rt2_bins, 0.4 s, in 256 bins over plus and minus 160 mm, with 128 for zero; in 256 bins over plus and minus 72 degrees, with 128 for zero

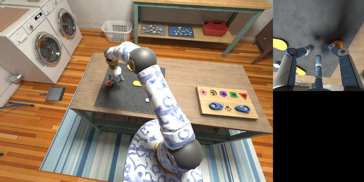R 511 368 72, 0 0 -100, 35 94 1, 30, tips 0 -23 146, 20 12 146, -20 11 147. Base. Camera 8 159 778, 52 6 -85, 12 -99 0

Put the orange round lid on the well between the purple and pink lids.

0 129 179 125 127 129 129 201 128 128 128 128 128 128 128 128 128 128 128 128
